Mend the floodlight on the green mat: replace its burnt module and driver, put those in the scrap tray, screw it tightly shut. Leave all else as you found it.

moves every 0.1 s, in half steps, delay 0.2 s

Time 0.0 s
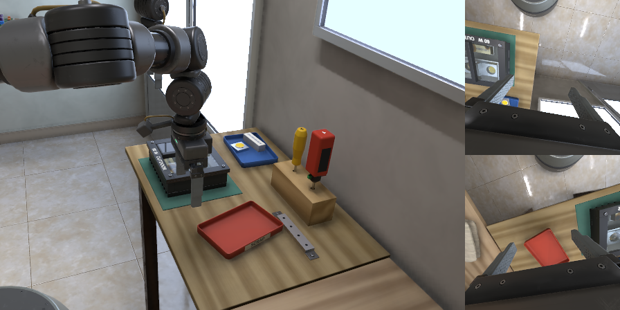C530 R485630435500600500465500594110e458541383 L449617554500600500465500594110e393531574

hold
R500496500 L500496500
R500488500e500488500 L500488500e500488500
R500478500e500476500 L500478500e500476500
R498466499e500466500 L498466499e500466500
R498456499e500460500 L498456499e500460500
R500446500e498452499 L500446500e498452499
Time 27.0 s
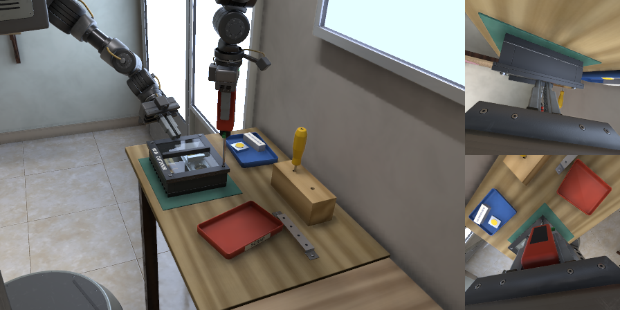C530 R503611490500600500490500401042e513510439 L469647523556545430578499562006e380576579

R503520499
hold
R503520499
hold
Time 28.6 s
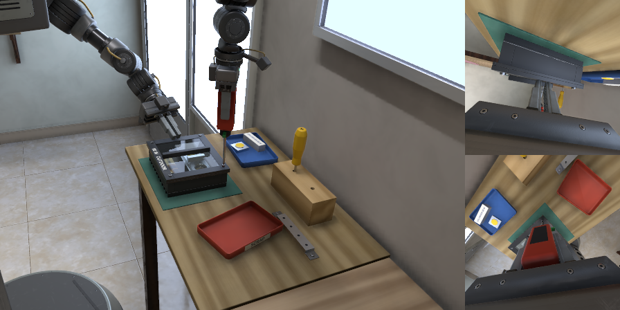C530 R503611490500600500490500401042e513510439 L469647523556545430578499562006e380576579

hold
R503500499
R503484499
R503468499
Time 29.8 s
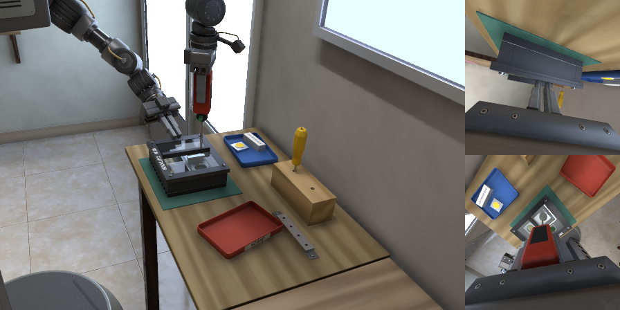C530 R483604500500600500490500401042e511507455 L470647523556545430578499562006e380575578

R401498554
R407498551
R416496547
R436498535
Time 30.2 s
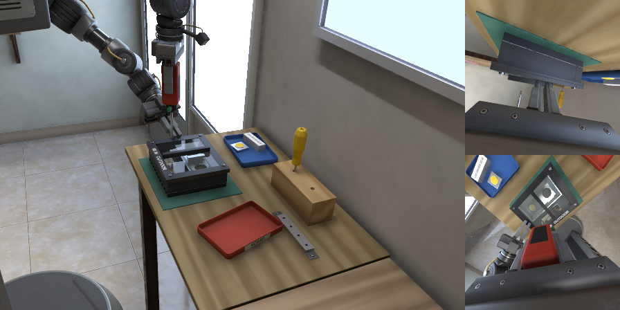C530 R460604512500600500490500401042e505507477 L470647523556545430578499562006e380575579

R454498525e472498551
R480500512e483494527
Re492496509
R502500501
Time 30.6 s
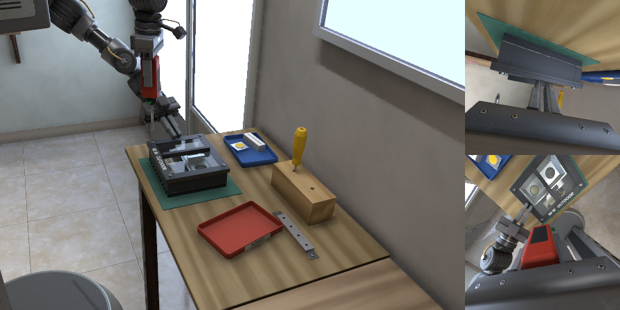C530 R452604517500600500490500401042e499507488 L470647523556545430578499562006e380575579

hold
hold
hold
hold
hold
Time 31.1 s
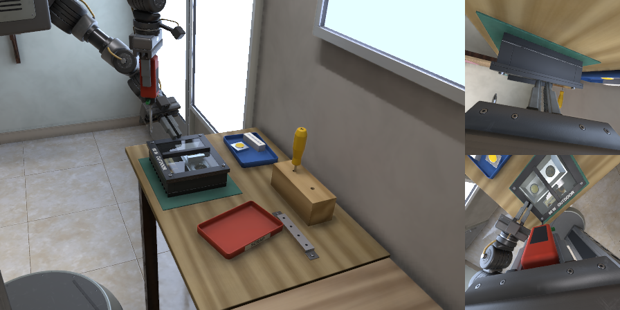C530 R452604517499600500490500401042e499507488 L470647523556545430578499562006e380576579

hold
R503518502
R503536502501498498500
R502540501
R502532501
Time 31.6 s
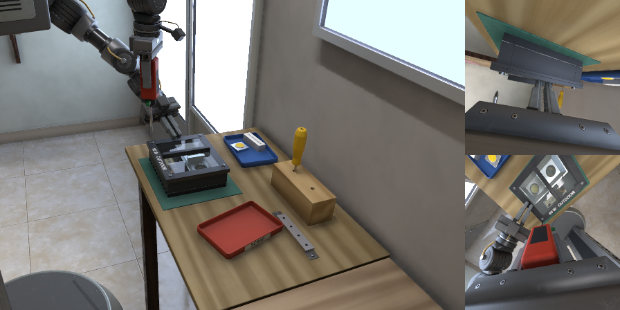C530 R452607517500600500490500401042e499510488 L470647523556545430578499562006e380576579

R502526501
R501522498
hold
hold
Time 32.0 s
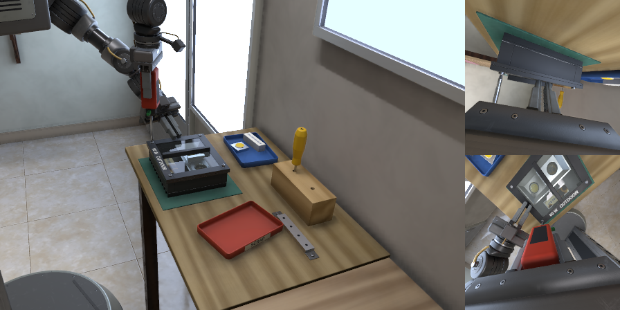C530 R452612517500600500490500400042e498515489 L469647523556545430578499562006e380576579

L501514503503500504500
hold
hold
R503512502500500500500 L496514503
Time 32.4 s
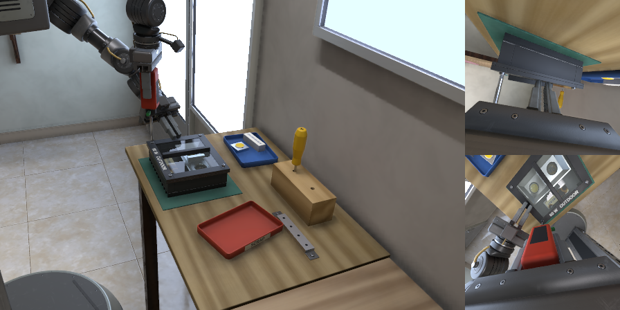C530 R452612517500600501490501401042e498515489 L470647523555545430579499562006e380576579

R503514502
R503516502
hold
R504518500
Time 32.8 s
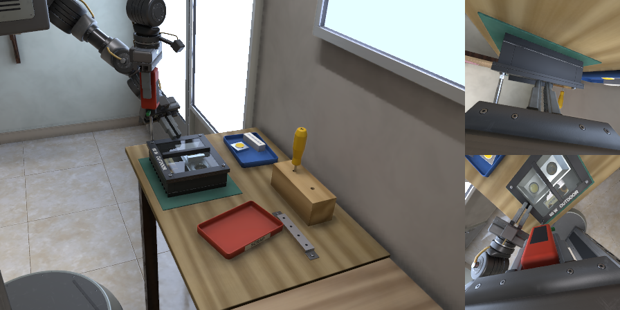C530 R452612517500600500490500401042e498515489 L469647523555545430579499562006e380576579

hold
hold
hold
hold
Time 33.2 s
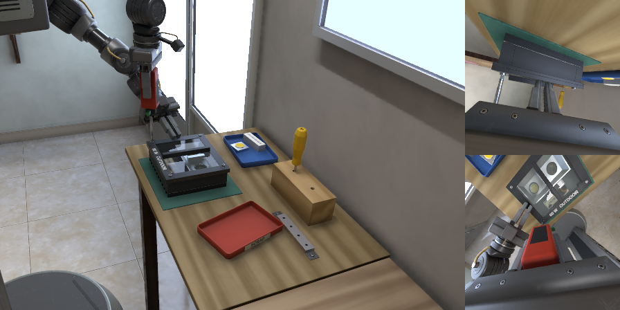C530 R452612517500600500490500401042e498515489 L469647523555545430579499562006e380576579

R504518500
hold
hold
R504518500
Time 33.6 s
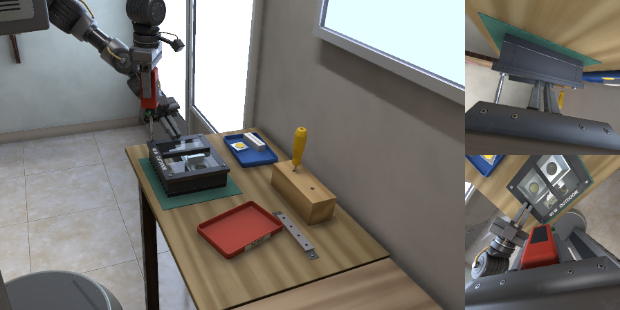C530 R452612517500600500490500401042e498515489 L469647523555545430579499562006e380576579

hold
hold
hold
hold
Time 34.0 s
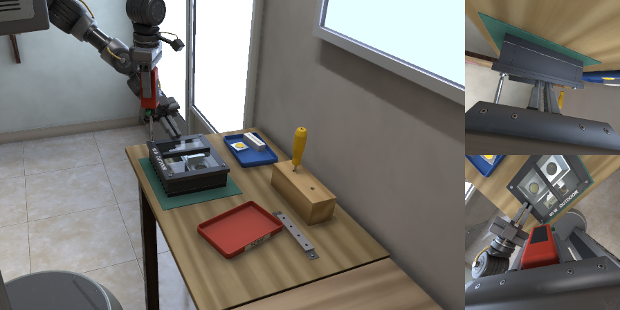C530 R452611517500600500490500401042e498514489 L469647523555545430579499562006e380576579

hold
R504518500
hold
hold
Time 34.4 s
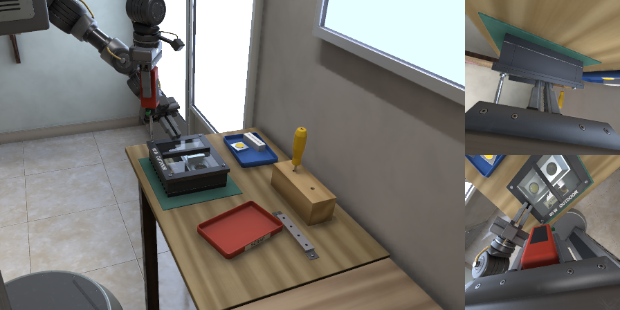C530 R452611517500600500490500401042e498514489 L469647523555545430579499562006e380576579

hold
hold
hold
hold
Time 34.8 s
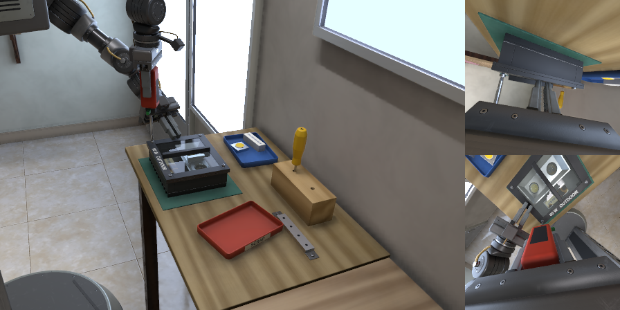C530 R452611517500600501490501401042e498514489 L469647523555545430579499562006e380576579

R504502500
R504484500
R503468502
R505460496
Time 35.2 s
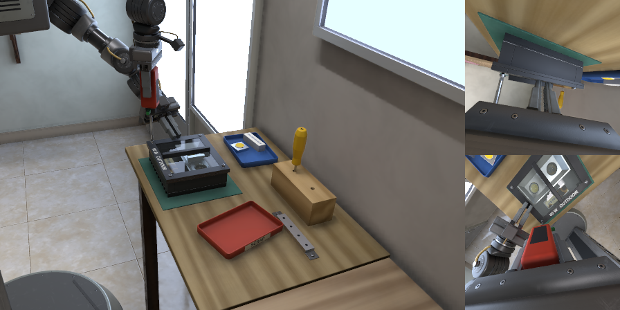C530 R452610517500600501490501401042e499514489 L470647523555545430579499562006e380576579

R512472470
R525488439
R540498412e539494423
R547498400e540494408
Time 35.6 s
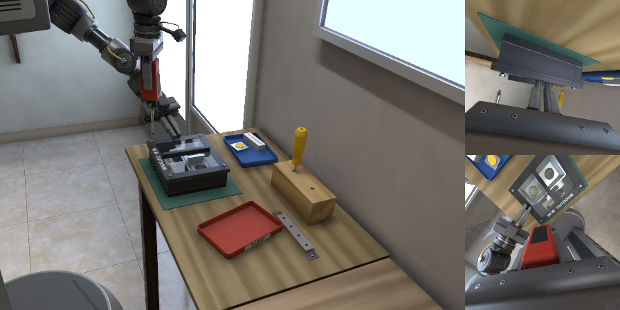C530 R454605511500600501490501401042e502509483 L469647524555545430579499562006e380576579

R549498397e540498392
R546498398e536500383 Le501502494
R542498404e528500381
R538498416e520498387
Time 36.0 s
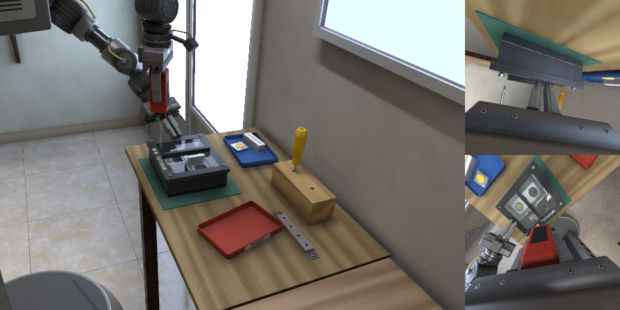C530 R464604490500600501490501401042e510509461 L470647523555545430579499562006e380576579

R530500434
R521498454
R511500476
hold
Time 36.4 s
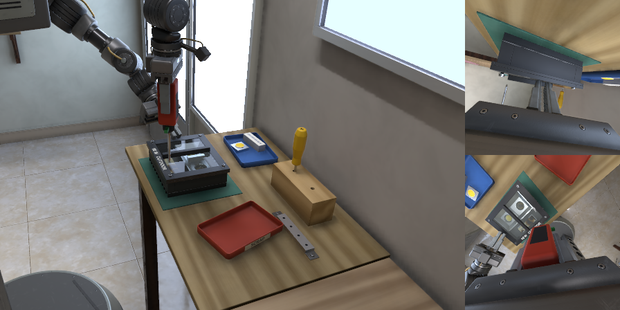C530 R470604476500600501490501401042e513509442 L470647523555545430579499562006e380575578

R501500503
hold
hold
hold
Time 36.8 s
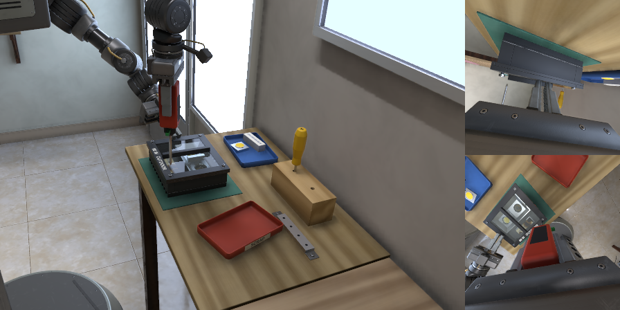C530 R470604475500600501490501401042e513509440 L470647523555545430579499562006e380575578

hold
hold
hold
hold
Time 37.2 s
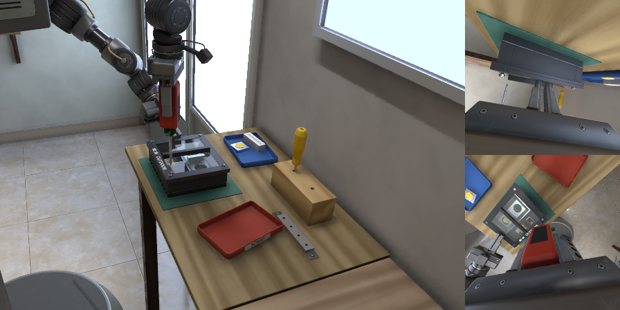C530 R470604475500600501490501401042e513509440 L470647523555545430579499562006e380575578

hold
hold
R502518501
R499534502497500501500
R499538502
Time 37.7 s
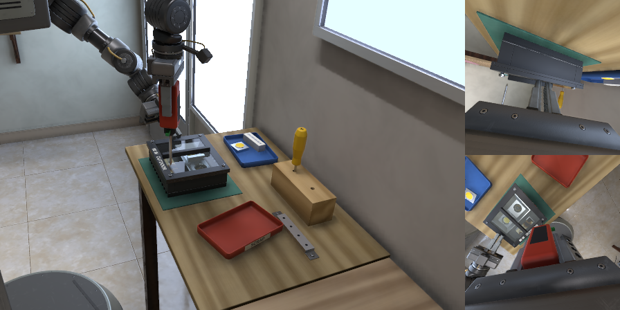C530 R470604475500600501490501401042e513510440 L470647523555545430579499562006e380575578

R501530503
R502524501
R501518498
R501514498
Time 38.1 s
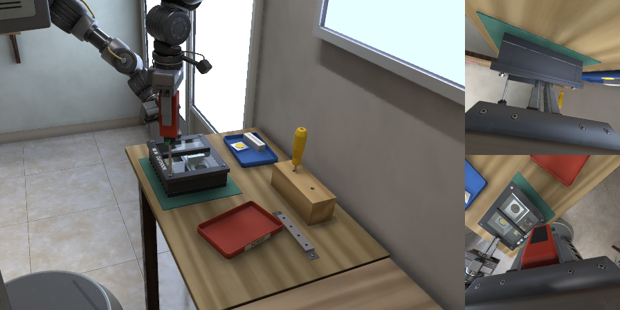C530 R470611475500600499490499401042e513515442 L470647523555545430579499562006e380575578

R503514499
hold
hold
hold
